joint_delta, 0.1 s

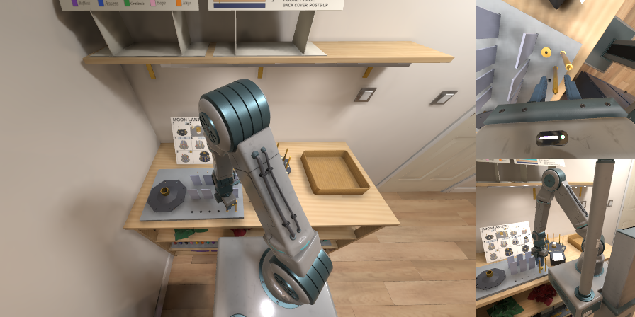R joints -43 31 -8 136 18 13 77, 338 201 102, 0 0 -100, -86 -52 0, 34. Torso joints 602. Base. Head -1 49. Camera 2 150 811, 66 -1 -75, -1 -100 0

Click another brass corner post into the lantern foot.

R500501500499500500500466 B500500500 E500500
